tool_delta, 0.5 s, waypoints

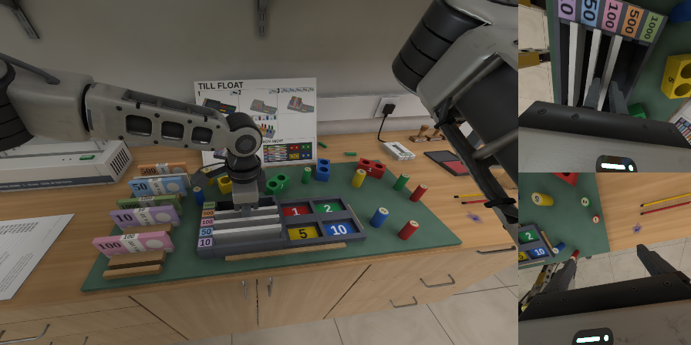R 477 213 323, 0 100 0, 99 0 13, 110. L -31 365 286, 0 100 1, -12 -1 99, 18. Base. Camera 435, 0 65 76, 100 0 0

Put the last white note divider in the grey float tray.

R500500500 L501500494500500500497 B500500500
